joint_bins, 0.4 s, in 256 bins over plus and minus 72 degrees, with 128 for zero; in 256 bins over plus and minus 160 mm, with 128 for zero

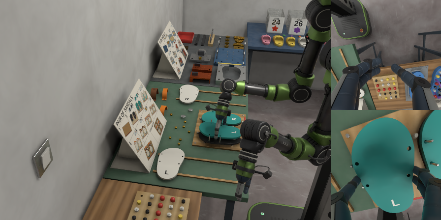R joints -5 -3 99 39 -84 105, 461 -117 62, 2 1 -100, -18 -98 -1, 109, tips 0 -63 145, 12 63 147, -12 63 146. L joints 33 -4 130 -25 -94 -147, 358 460 231, 0 0 -100, 25 97 0, 22, tips 0 20 146, 12 -19 146, -12 -19 146. Torso joints 718. Base. Camera 449 1326 1139, 17 -81 -56, -98 -20 0

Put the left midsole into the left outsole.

129 127 128 128 128 127 191 128 128 128 128 128 128 128 128 128 128 128 128 128 128 128 45 128 128 128 128 128 128 128 128 128 128 128 128 128
